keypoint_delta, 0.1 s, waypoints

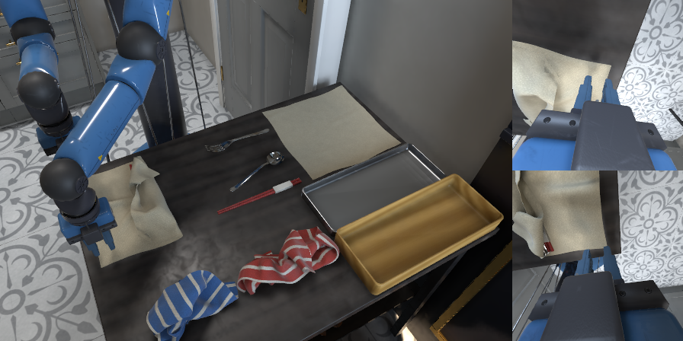R -438 716 640, 0 100 0, -89 0 -46, 22. L -338 753 436, 0 100 0, -89 0 -46, 22. Base. Camera 790, 0 76 65, 100 1 0

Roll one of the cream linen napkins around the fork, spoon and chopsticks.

R502520501500501499500501499 L501508501498500500498501500 B500500500
